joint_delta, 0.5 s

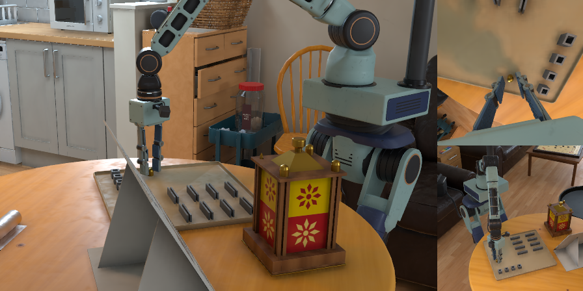R joints 26 55 -5 89 6 36 -133, 505 -273 34, 0 0 -100, 99 15 0, 32. Torso joints 383. Base. Camera 1332 952 535, -63 -72 -29, -76 65 2

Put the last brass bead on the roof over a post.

R500500500500500498500468 B500500500
